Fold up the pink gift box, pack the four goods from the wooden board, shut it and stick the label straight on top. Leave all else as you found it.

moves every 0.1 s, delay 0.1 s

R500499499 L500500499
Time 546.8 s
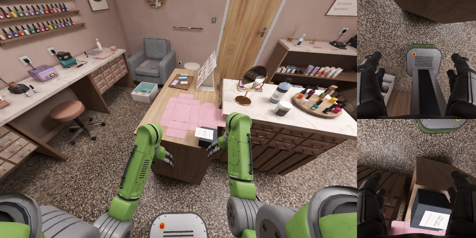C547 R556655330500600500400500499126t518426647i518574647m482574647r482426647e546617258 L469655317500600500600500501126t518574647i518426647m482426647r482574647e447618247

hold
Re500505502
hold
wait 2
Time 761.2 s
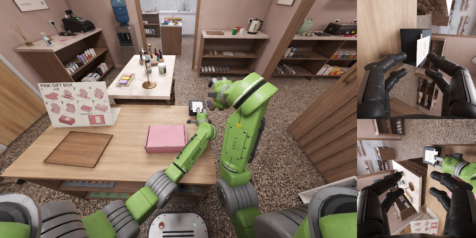C547 R533575356499556583501583444053t518465647i518534647m482534647r482466647e539609272 L531643394503542591501409542037t518526647i518473646m482473647r482526647e478626279

hold
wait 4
L500498499
hold
hold
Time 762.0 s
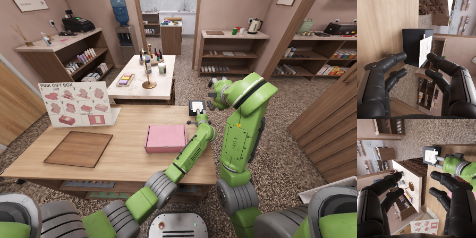C547 R533575356499556583501583444053t518465647i518534647m482534647r482466647e539609272 L531644394503542591501409542037t518526647i518473646m482473647r482526647e478627279

hold
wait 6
L499501504t500495500i500505500m500505500r500495500
L499502509
L499503516t500495500m500506500r500495500
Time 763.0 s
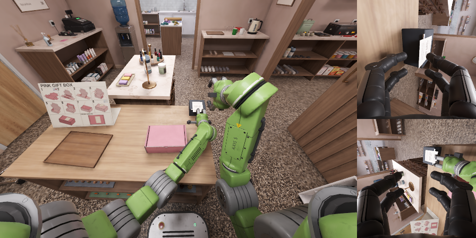C547 R533575356499556583501583444053t518465647i518534647m482534647r482466647e539609272 L531645395503542591501409542033t518524647i518475646m482475647r482524647e479627280

L499504521500501500500t500495500i500505500m500506500r500495500
L499503520t500495500i500505500m500506500r500495500
L500502517t500495500m500506500r500495500
L499500512t500495500i500505500m500506500r500495500
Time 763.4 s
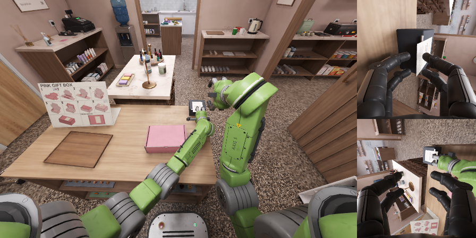C547 R533575356499556583501583444053t518465647i518534647m482534647r482466647e539609271 L532646403504542590502409542020t518517647i518481646m482482647r482518647e481623286

L499500507t500495500i500505500m500506500r500495500
Lt500495500i500505500m500506500r500495500
L499499500t500495500i500505500m500506500r500495500
Lt500495500i500505500m500506500r500495500
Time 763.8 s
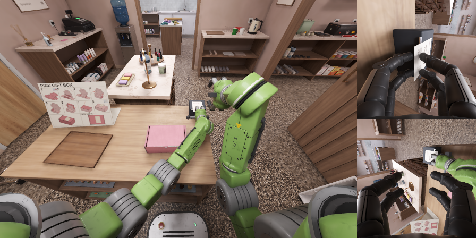C547 R533575356499556583501583444053t518465647i518534647m482534647r482466647e539609271 L532647406504543590502409543009t518511647i518487646m482489647r482512647e482621289

Lt500495500i500505500m500506500r500495500
Lt500495500i500505500r500495500
Lt500500499i500505500m500502499r500499500
Lt500498499i500502499m500504498r500497499
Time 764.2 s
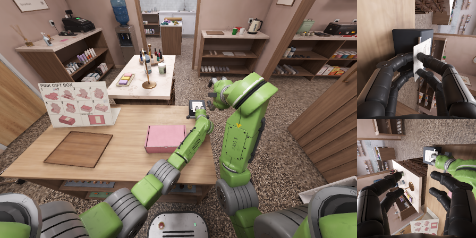C547 R533575356499556583501583444053t518465647i518534647m482534647r482466647e539609272 L532647407504542590502409542000t518507647i518491647m482493648r482508647e482621289

L500499499t500494497i500507496m500511495r500491496
L500496499t500488495i500512494m500516493r500485493
L499492498t500487494i500515493m500519491r500482491
L499487497m500517491
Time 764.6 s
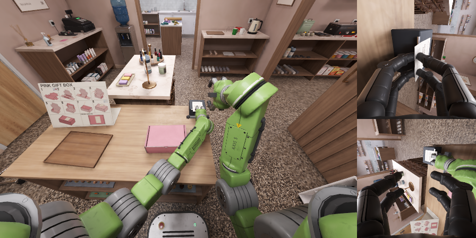C547 R533575356499556583501583444053t518465647i518534647m482534647r482466647e539609271 L532646407504542591502409542000t518506646i518494646m482495647r482507647e482621289

L499481496
L499473496
L499471496m500515492
L499469496
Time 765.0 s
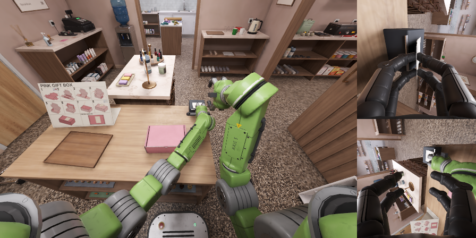C547 R533575356499556583501583444053t518465647i518534647m482534647r482466647e539609272 L531637406504542590502409542000t518505646i518494646m482496646r482507647e481620288

L499470495
L499476495
L499484496
L499492498
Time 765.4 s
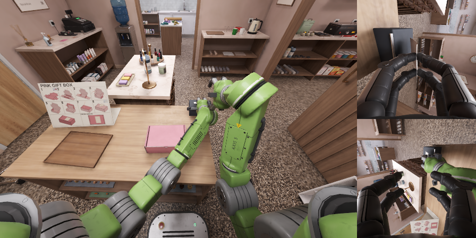C547 R533575356499556583501583444053t518465647i518534647m482534647r482466647e539609272 L531626404504542590502409542000t518505646i518494646m482496646r482507647e482617288

hold
hold
L499499499
L498499498
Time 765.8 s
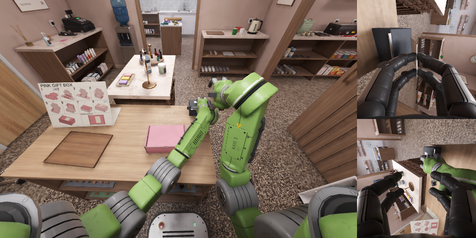C547 R533575356499556583501583444053t518465647i518534647m482534647r482466647e539609272 L531625404504543590502409542000t518505646i518494646m482496646r482507647e482616288

L495498494
L490498488
L482497479500499500500
L474497470
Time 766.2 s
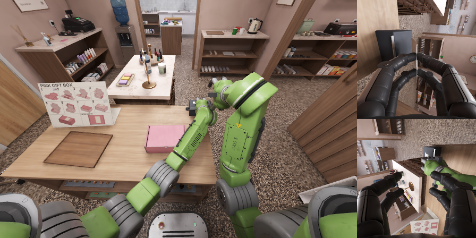C547 R533575356498556583500583444053t518465647i518534647m482534647r482466647e539609271 L529625400504543590502410543000t518505646i518494646m482496646r482507647e480618286

L469496464501498500500
L465496461
L465495460500498500500
R500499500 L464496459
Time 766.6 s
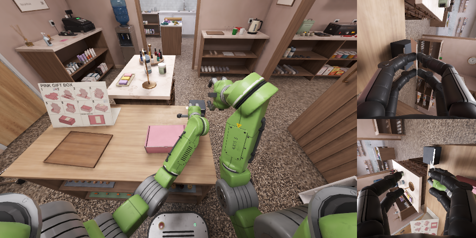C547 R533575356498556583501583444053t518465647i518534647m482534647r482466647e539609272 L515623385503542591501409542000t518505646i518494646m482496646r482507647e471627275

R501499506499500500500 L465496459500498500500
R501500514497500500500e499494518 L465496460
R503499526494500500500e499491533 L465496460500498501500
R505499537492500499500e501482538 L465497461e485502481
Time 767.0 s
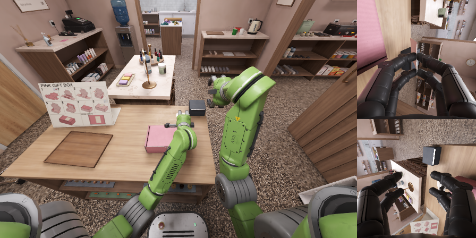C547 R534575361498559581501581441053t518465647i518534647m482534647r482466647e539608276 L500621368502542591500409542000t518505646i518494646m482496646r482507647e459633260

R505500544491500499500 L466498462499498500500i500513494m500514493r500482491
R504503546490500500500 L468501464500498500500
R497509540490500500500 L474503471
R489518532490500500500 L481507480
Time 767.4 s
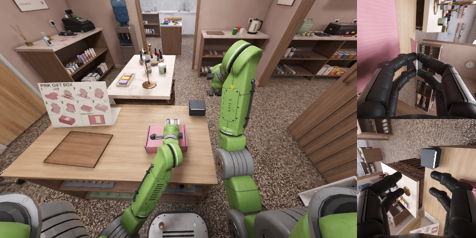C547 R536576380498571571501571429053t518465647i518534647m482534647r482466647e540598292 L486621352500542591499409542000t518505646i518494646m482496646r482507647e448636245

R481528524490500499500 L489509490
R475536519491500499500 L496509497500499500500
R471541516490500500500 L499510499
R470542513490500500500 L500511499
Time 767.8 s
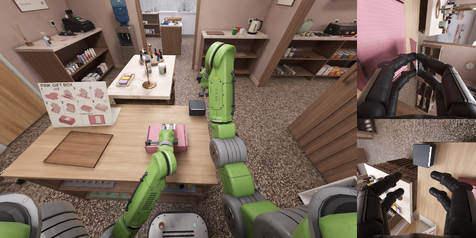C547 R527590390499581558502558419053t518465647i518534647m482534647r482466647e536594300 L482625348499542591499409542000t518505646i518494646m482496646r482507647e443637239

R470540509490500500500 L500512499
R470539504490500500500 L500511499
R470537495490500500500 L500511497
R471535485489500500500 L500511496
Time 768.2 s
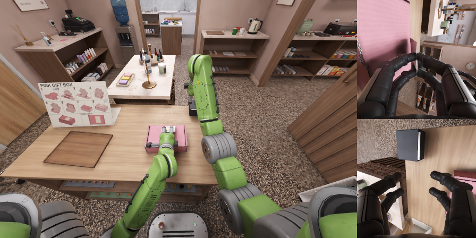C547 R514608393500590544501544410053t518465647i518534647m482534647r482466647e530595304 L482630348498542591499409542000t518505646i518494646m482496646r482507647e442638237

R472533476489500500500 L501509495
R472531472490499500500 L501508495
R472530472490500500500 L500507496
R471528475490500500500 L500508496
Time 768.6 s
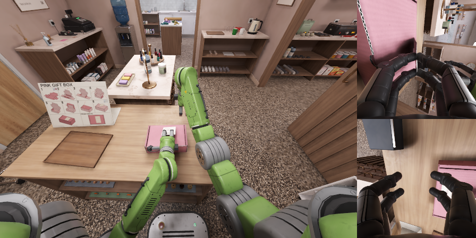C547 R503621385500595531502531405053t518465647i518534647m482534647r482466647e525599301 L483634347499542591499409542000t518505646i518494646m482496646r482507647e440639235

R471526481492500500500 L500510494e494496493
R471522487495500500500 L500511493e493496492
R472517494497500500500 L501507495r500481490e496499496
R476513498 L501503498e499500499
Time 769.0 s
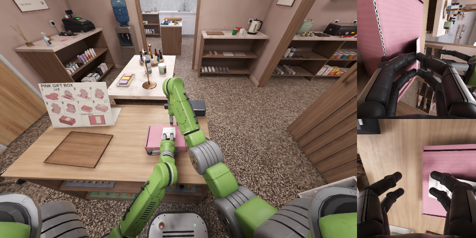C547 R489634376500598520501520402053t518465647i518534647m482534647r482466647e520602299 L482639345498542591499409542000t518505646i518494646m482496646r482507647e437638232

R483507500
R489504500
R495501500
hold
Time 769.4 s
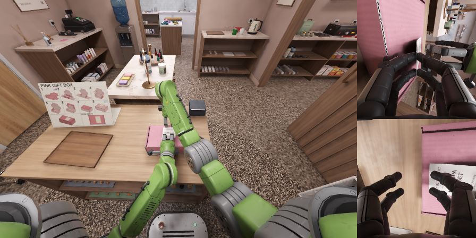C547 R482637376500598519501519402053t518465647i518534647m482534647r482466647e515602300 L483639345498542591499409542000t518505646i518494646m482496646r482507646e437638232

R501499499
hold
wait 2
R501499499 L501500499
R502499499 L502500499
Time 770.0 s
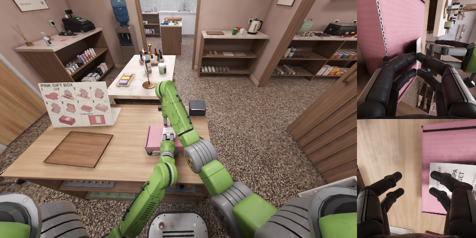C547 R482637376500598519501519402053t518465647i518534647m482534647r482466647e515603300 L483639345499542591499409542000t518505646i518494646m482496646r482507646e437638232

hold
hold
hold
R501504496
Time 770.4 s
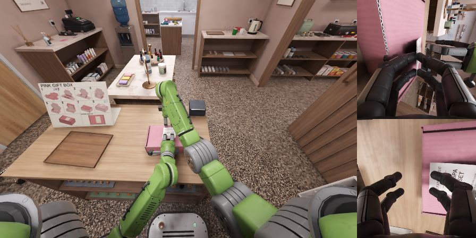C547 R482637376500598519501519402053t518465647i518534647m482534647r482466647e515603300 L483639345499542591499409542000t518505646i518494646m482496646r482507646e437638232

R501511491
R501517490
R501518494
R501516498
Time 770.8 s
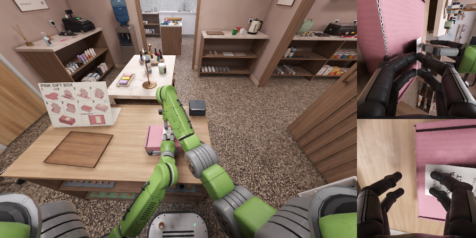C547 R482642374500598519501519402053t518465647i518535646m482534647r482466647e516606298 L483639345498542591499409542000t518505646i518494646m482495647r482507646e437638232

R501514499
Rm500502501
Ri500502502
Rm500503502
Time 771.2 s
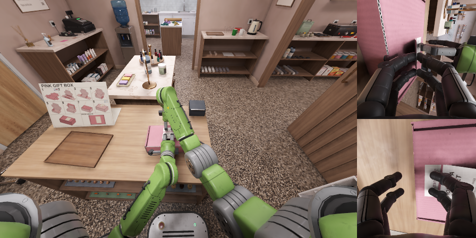C547 R482643374500598518502518402051t518465647i518533645m482532645r482466647e516607299 L483640346498542591499409542000t518505646i518494646m482495647r482506646e437638233

Ri500503502m500504502
Ri500503503
Rm500505503
Ri500504503
R501513500 Lt500494497i500506497m500508497r500491495
Rm500506502 L500499501t500501500i500501500m500501500r500499500
Ri500504503 L500499502i500499500m500499500r500501500
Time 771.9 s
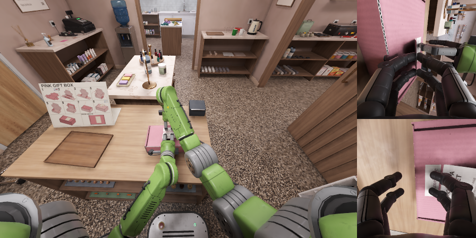C547 R482643374500598518501518402052t518465647i518533646m482533646r482466647e516607299 L483640346498542591499409542000t518506646i518494646m482495647r482506646e437638233

Rm500506502 Lt500501500i500498500m500498500r500501500
Ri500505503m500507502 Lt500501500i500498500m500497500r500502500
Lt500502500i500497500m500497500r500503500
Ri500506502m500508502 Lt500508500i500491501m500489500r500508500
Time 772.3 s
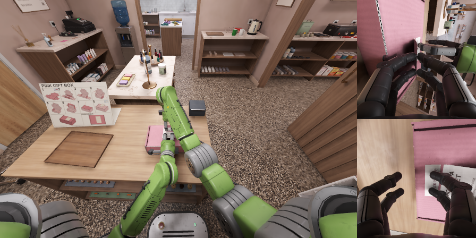C547 R482643375500598518501518402052t518465647i518533646m482533646r482466647e516607299 L483639346499542591499409542000t518508647i518492646m482493647r482508647e438638234

L500500501t500513500i500487501m500483499r500512500
Ri500506502m500508502 L500500500500504500500i500490501m500482499
L499501497500510500500i500494500m500486499
Ri500506502m500508502 L499502494499513500500
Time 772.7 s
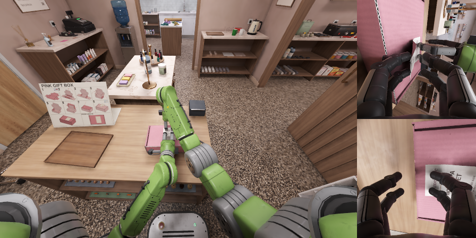C547 R482643375500598518501518402052t518465647i518534647m482533647r482466647e516607299 L483639346501542591500409542023t518519647i518481647m482480647r482518647e437638233

Rm500508502 L499502491499514500500
L499502488500511500500
R501513498 L500502485
Rm500505502 L501503483499501501500
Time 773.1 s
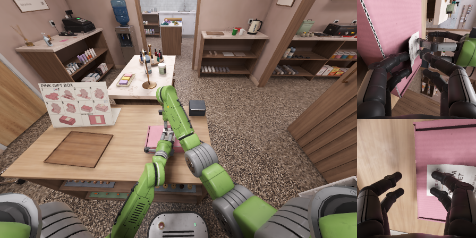C547 R482643374500598518502518402056t518465647i518537647m482537647r482466647e516606299 L483639344516541590507409541027t518521647i518479647m482478647r482521647e435637225

Ri500500502m500502501 L502503483498497500500
R502513500i500499501m500500501 L502501487499496500500m500496499
Ri500499501m500500501 Lm500501500
Ri500499501m500500501 L501501501m500506501
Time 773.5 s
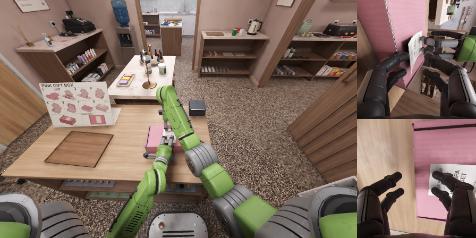C547 R482642375500598517501517402056t518465647i518537647m482538647r482466647e516606300 L483639339513542590506409542027t518521647i518479647m482472646r482521647e431636224

Ri500499501m500499501 Lm500506501
R502514501i500498501 Lm500505501
Rm500498501 Lm500503500
Ri500497501m500497501
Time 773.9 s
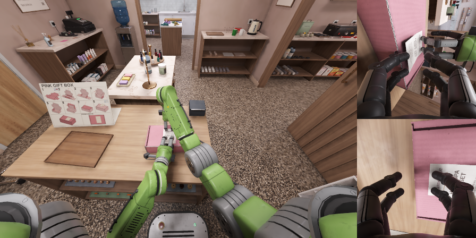C547 R482642374499598518501518402055t518465647i518537647m482538647r482466647e516607300 L483639338513542590506409542027t518521647i518479647m482477647r482521647e431636224

L500502503
L500502504
Ri500497500m500496500
hold
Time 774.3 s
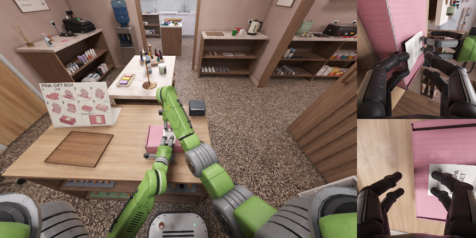C547 R482643374499598517501517402055t518465647i518536647m482537647r482466647e516607300 L483639339513542590506409542027t518521647i518479647m482479647r482521647e431636224

Ri500496500m500496500
Rm500496501
Ri500496501m500495501 L500499502500499500500
L501496501500497500500
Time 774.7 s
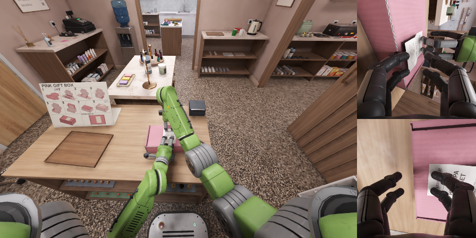C547 R482643374499598517501517402054t518465647i518536646m482536646r482466647e516607300 L483639339513542590506409542027t518521647i518479647m482479647r482521647e431636225

R501509502 L499492501500494500500
R500504500m500494501 L497488502499491500500
R500499499i500496501 L490486504499491500500
R500496500 L480487506500493500500
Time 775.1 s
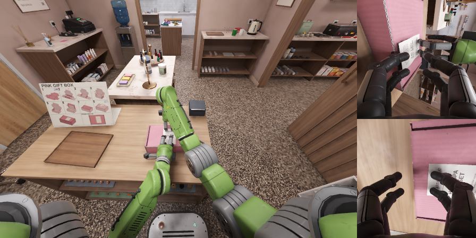C547 R482643374500599517501517402052t518465647i518534647m482534647r482466647e516607299 L482636339505542591502409542027t518521647i518479647m482479647r482521647e432636227

R501493500m500499500 L469490507500495500500
R501491500i500502500m500503500 L461493509
R501493502 L457495511
R501496505i500503499 L456496512
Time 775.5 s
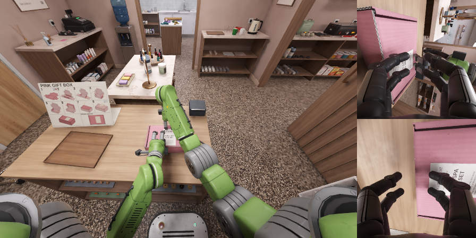C547 R482640373500598519502519402050t518465647i518532647m482531647r482466647e516606297 L469632341499543590499410543027t518521647i518479647m482479647r482521647e435635223

R502498506 L458496513
R502500505 L462496512e519505502
L470497508e514506505
L480498504e509504505
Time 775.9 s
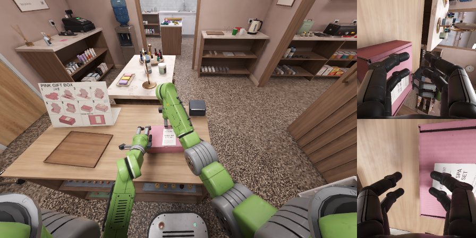C547 R482639376500598519501519402053t518465647i518534646m482533647r482466647e516604300 L451630347499543590499410543027t518521647i518479647m482479647r482521647e443635221

L489498502
hold
hold
hold
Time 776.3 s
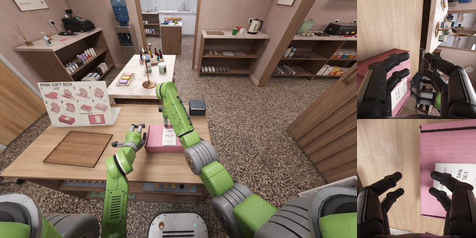C547 R482639376500598519501519402053t518465647i518534646m482534647r482466647e516604300 L445628349499542591499409542027t518521647i518479647m482479647r482521647e446635223

hold
L501500499
L501500497
hold
hold
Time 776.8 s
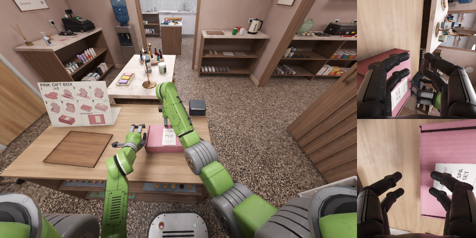C547 R482639376500598519501519402053t518465647i518534646m482534647r482466647e516604300 L445629349499543590499409543027t518521647i518479647m482479647r482521647e446635222

hold
R500503497
R500510492 L501499499
R500513490
R500509494
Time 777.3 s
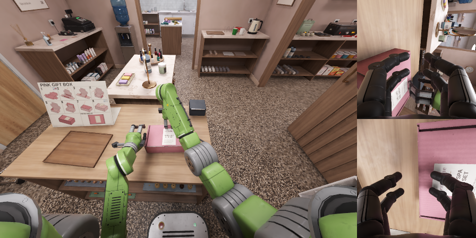C547 R482641375500598519501519402053t518465647i518534646m482534647r482466647e516606298 L445629349498543590499409543027t518521647i518479647m482479647r482521647e446635222

R501507494m500503500 L501500499
R501506488i500502501
R501506482i500504502m500507501
R501505479i500507502m500509502
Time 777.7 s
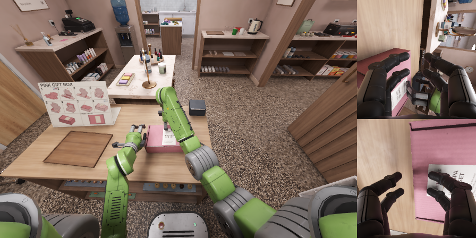C547 R482642372500598519501519402048t518465647i518529645m482529645r482466647e516608296 L445629349498543590499409543027t518521647i518479647m482479647r482521647e445635222

R501505479i500509502m500510502
R501505479i500510502m500511502
R501505479i500511502m500511502
R501506479i500511502m500511502
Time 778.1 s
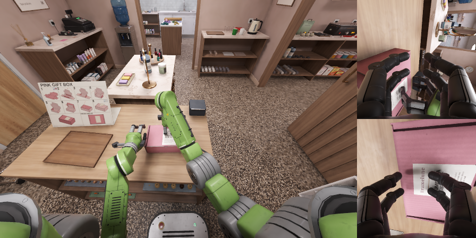C547 R482642364500598520501520402049t518465647i518530646m482531646r482466647e518611290 L445629349499542591499409542027t518521647i518479647m482479647r482521647e445635223

R501506480m500511502
R501506480i500511502
R501506479m500511501
R501506479i500511501
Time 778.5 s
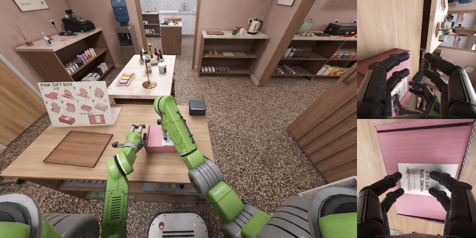C547 R482642356500598520501520402051t518465647i518533647m482533647r482466647e519613284 L445629349499542591499409542027t518521647i518479647m482479647r482521647e445635223

R501506482m500510501
hold
hold
Rm500507501
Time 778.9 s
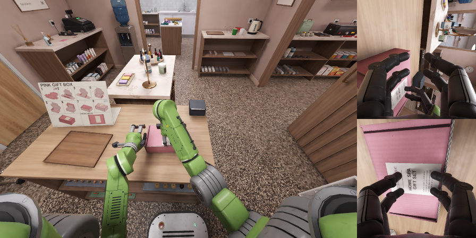C547 R482642350500598519502519402053t518465647i518535647m482536647r482466647e521614280 L445629349499542591499409542027t518521647i518479647m482479647r482521647e445635223

hold
R501503497
R501498497m500506501
R502490498i500507501
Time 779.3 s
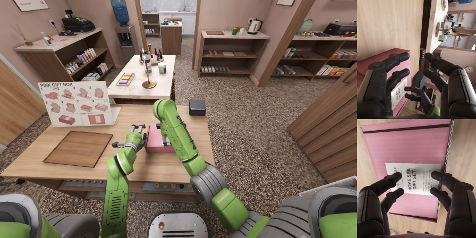C547 R482642350500598519501519402055t518465647i518536647m482537647r482466647e521614280 L445629349498543591499409542027t518521647i518479647m482479647r482521647e445635223

R506479499502500500500i500503500m500501500e503485498 Le500500501
R514475499503500500500i500494499m500495499e508482494 Le500501500
R525478497503500500500i500492499m500494499
R536483497504500500500m500494499
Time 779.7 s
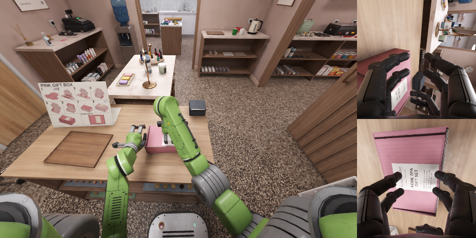C547 R485636349500598521502521402060t518465647i518541647m482540647r482466647e522610278 L446630349499542591499409542027t518521647i518479647m482479647r482521647e446637222

R545488497505500500500m500497500
R550492497506500500500
R552493497507500500500e522514484 Le500499500
R551493497506500499500e519516487 Le500498500
